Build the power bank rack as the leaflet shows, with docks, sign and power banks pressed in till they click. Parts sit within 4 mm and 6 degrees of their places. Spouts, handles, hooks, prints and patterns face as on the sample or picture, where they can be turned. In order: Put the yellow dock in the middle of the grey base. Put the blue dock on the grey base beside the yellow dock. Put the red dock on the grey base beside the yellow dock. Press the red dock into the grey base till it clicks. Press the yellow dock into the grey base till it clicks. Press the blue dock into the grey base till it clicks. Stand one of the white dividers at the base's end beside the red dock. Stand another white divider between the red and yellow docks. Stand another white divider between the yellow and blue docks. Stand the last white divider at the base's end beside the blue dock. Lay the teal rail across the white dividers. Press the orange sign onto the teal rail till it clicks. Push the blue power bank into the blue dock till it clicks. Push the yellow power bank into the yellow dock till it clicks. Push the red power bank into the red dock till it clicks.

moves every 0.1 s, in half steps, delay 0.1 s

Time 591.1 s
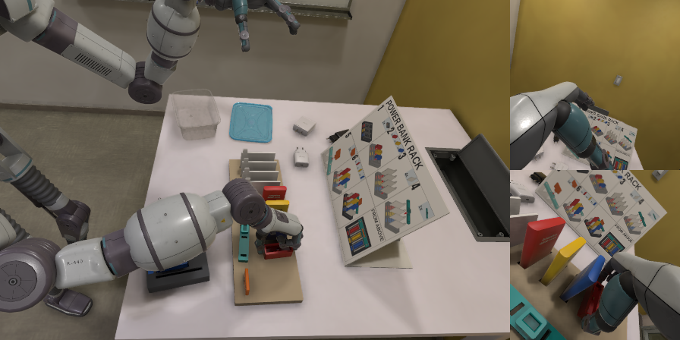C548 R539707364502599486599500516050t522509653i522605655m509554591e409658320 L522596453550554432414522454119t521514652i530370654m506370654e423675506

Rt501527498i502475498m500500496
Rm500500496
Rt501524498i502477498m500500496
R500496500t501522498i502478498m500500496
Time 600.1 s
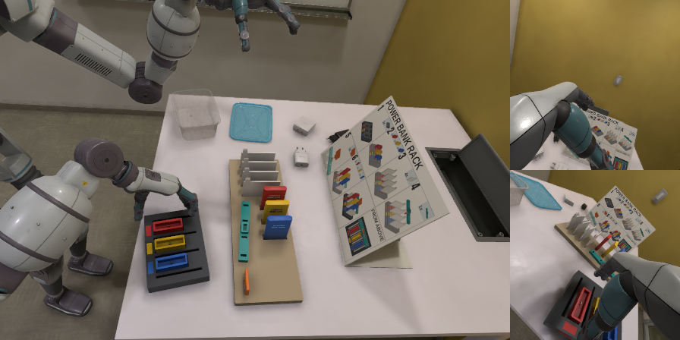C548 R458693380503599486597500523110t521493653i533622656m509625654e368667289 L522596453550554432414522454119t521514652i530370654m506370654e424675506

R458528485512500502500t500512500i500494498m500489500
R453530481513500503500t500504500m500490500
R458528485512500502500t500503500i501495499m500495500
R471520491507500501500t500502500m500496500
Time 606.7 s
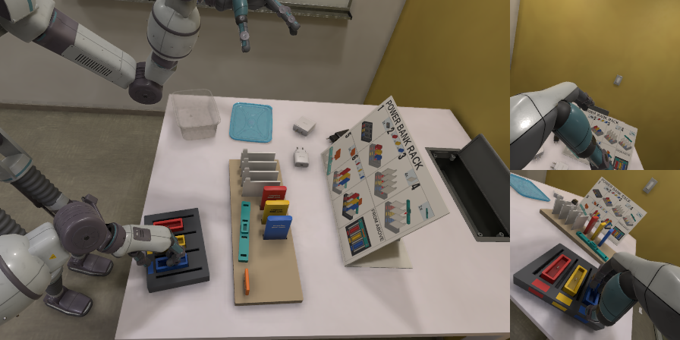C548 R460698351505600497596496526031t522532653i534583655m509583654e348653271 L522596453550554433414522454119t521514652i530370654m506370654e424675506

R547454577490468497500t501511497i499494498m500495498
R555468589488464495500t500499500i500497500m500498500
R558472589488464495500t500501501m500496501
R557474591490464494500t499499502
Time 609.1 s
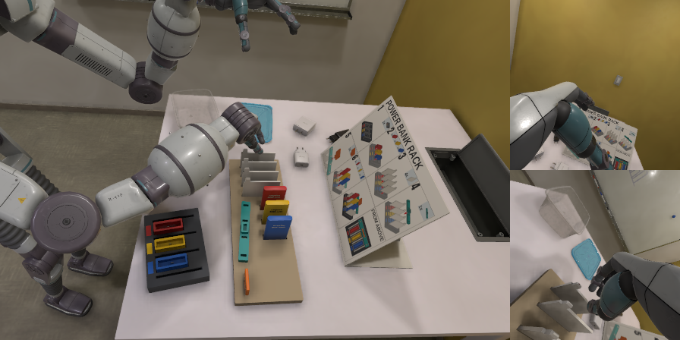C548 R525689447546588508490496599017t521540653i533577655m509577654e425646341 L522596453550554433414522454119t521514652i530370654m506370654e424675506

hold
hold
hold
R500522497
R498542496
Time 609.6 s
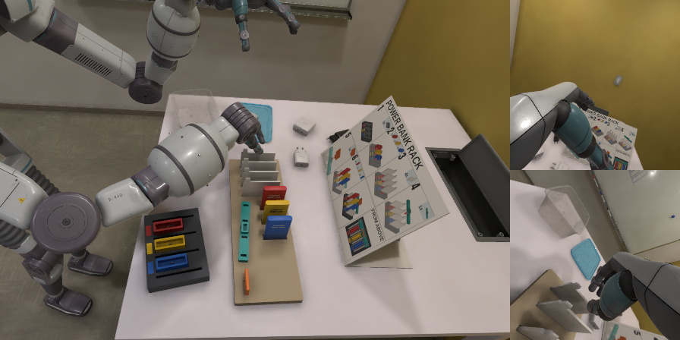C548 R525689447546588508491496599017t521540653i533577655m509577654e424647341 L522596453550554432414522454119t521514652i530370654m506370654e424675506

R500550497
R500540500
R500524500
hold
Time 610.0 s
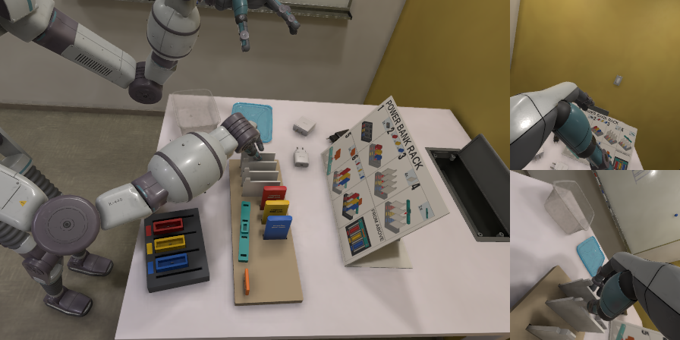C548 R524698446546588508491496599017t521540653i533577655m509577654e423651342 L522596453550554432414522454119t521514652i530370654m506370654e424675506

hold
hold
R500502500t500502500i500498500m500499500
R500502500t500505500i500495500m500496500
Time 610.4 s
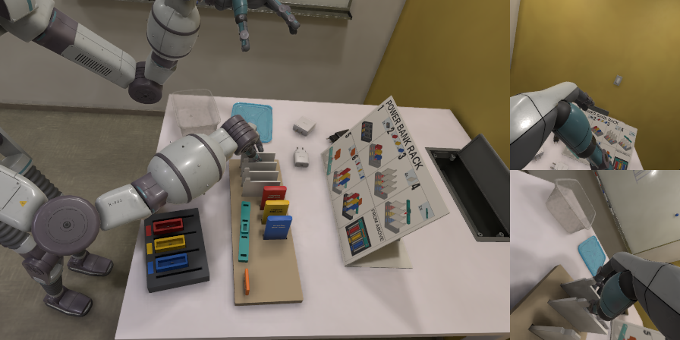C548 R524698446546588508491496599017t521540653i533577655m509577654e422651342 L522596453550554432414522454119t521514652i530370654m506370654e424675506

Rt500505500i500495500
Rt500505500i500494500m500495500
Rt500504500i500494500m500495500
Rt500504500i500494500m500495500
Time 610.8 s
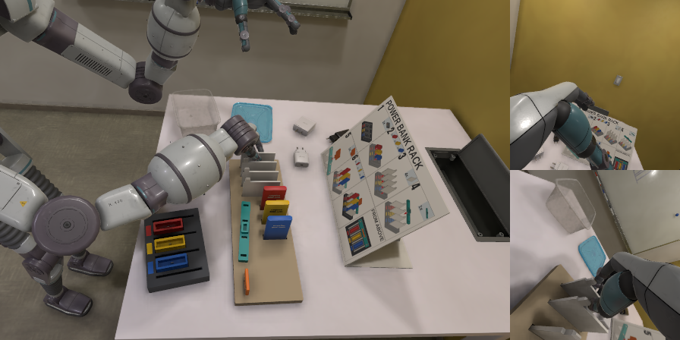C548 R524699446546588508491496599006t522545653i533571655m509572654e422651342 L522596453550554432414522454119t521514652i530370654m506370654e424675506

Rt500499500i500499500m500495500
Rt500501500i500498499m501500500
Rt501512496i499493497m500497497
Rt502523492i498489496m499493496
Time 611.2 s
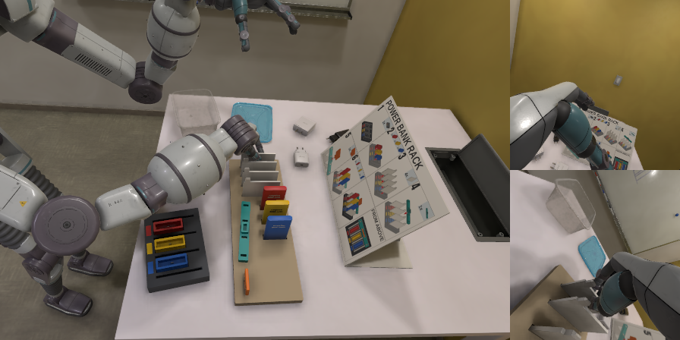C548 R524699446546588508491496599003t522545654i534568655m509568655e422651342 L522596453550554432414522454119t521514652i530370654m506370654e424675506

Rt503529488i497485494m499488494
hold
hold
hold
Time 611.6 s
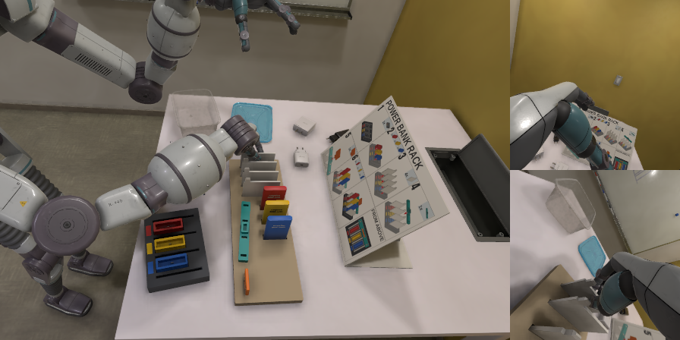C548 R524699446546588508491496599000t522548653i535567655m510568654e422651342 L522596453550554432414522454119t521514652i530370654m506370654e424675506

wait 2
R500496500
R500478500
R498454499500502500500
R489426491500514500500
R479410482497526500500
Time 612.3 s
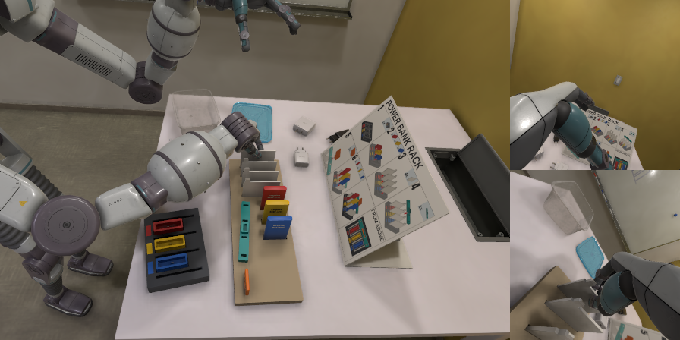C548 R524692446546588507493496600000t522548653i535567655m510568654e423648339 L522596453550554432414522454119t521514652i530370654m506370654e424675506

R470402474496538499500
R465404470496548499500
R463412466494554500500
R463420466496554502500
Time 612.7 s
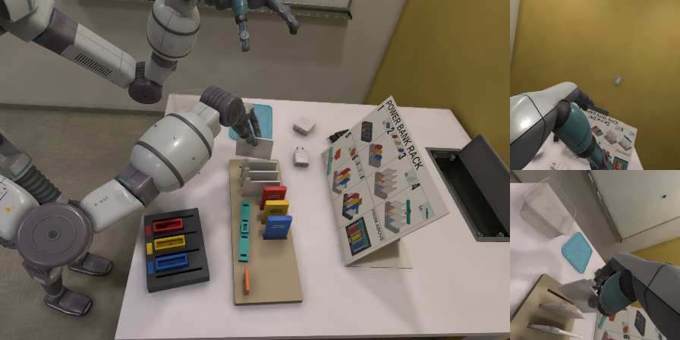C548 R518672440547588491523498597000t522548653i535567655m510568654e423643331 L522596453550554432414522454119t521514652i530370654m506370654e424675506

R465436465496554502500
R465452465494556500500
R465472465493556502500e507492511
R466486466493556502500e508494515
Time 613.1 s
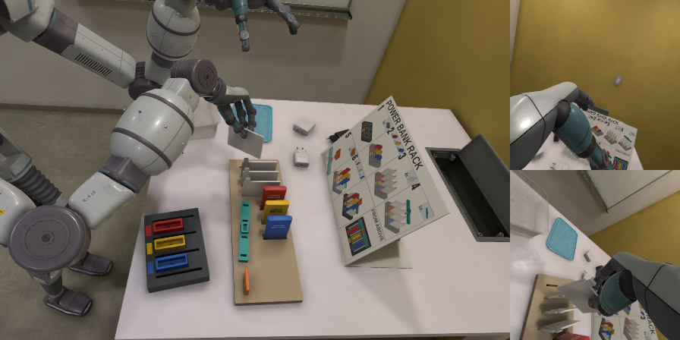C548 R510659431539587471559501581000t522548653i535567655m510568654e424641330 L522596453550554432414522454119t521514652i530370654m506370654e424675506

R466498466493556505500
R465508465493556505500t504527489
R466512463493554505500
R466514463493554505500e506506526
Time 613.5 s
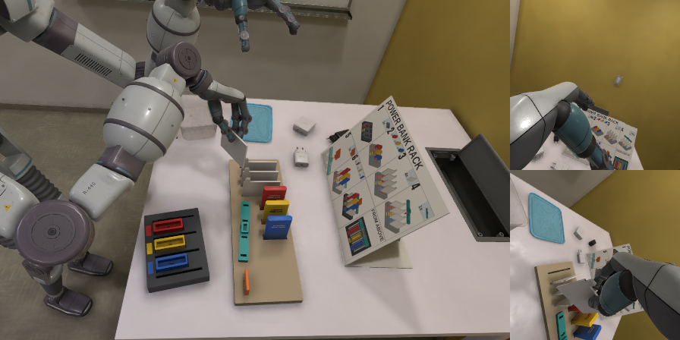C548 R502658422522587456586504551000t522548653i535567655m510568654e424643334 L522596453550554432414522454119t521514652i530370654m506370654e424675506

R467516461495556506500e513484516
R469516463495554506500e518466507
R473514467495546506500e515472507
R478518473496540507500e516468503
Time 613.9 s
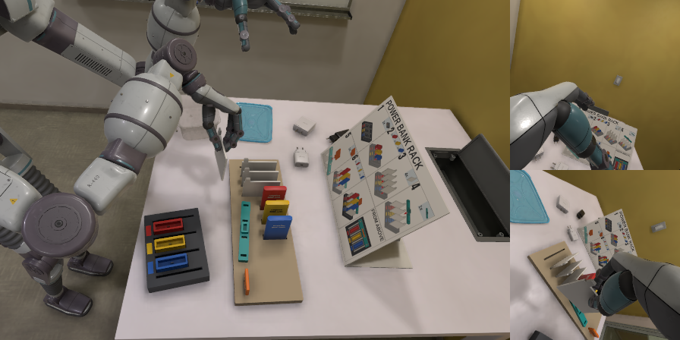C548 R494661414501586449599507514000t522548653i535567655m510568654e427639336 L522596453550554432414522454119t521514652i530370654m506370654e423675506

R480516477498536506500e529418485
R477514472498540506500e539362473
R471518460498550506500e536344476
R466522453499556507500e526364488
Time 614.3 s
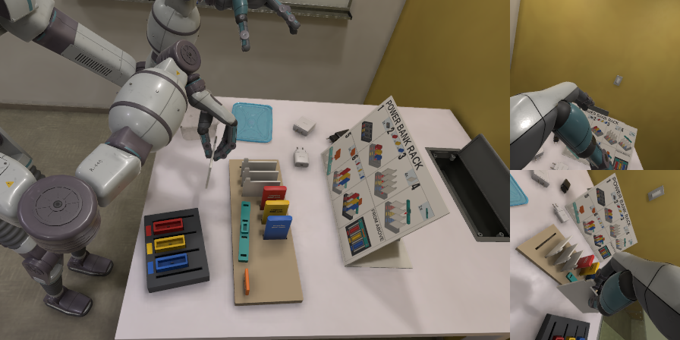C548 R488664408484585450598510485000t522548653i535567655m510568654e433615332 L522596453550554432414522453119t521514652i530370654m506370654e423675506

R468522454501556508500e517394496
R467524456501556508500e508420497
R467528456502556507500e504446495
R467532456502556507500e499466489
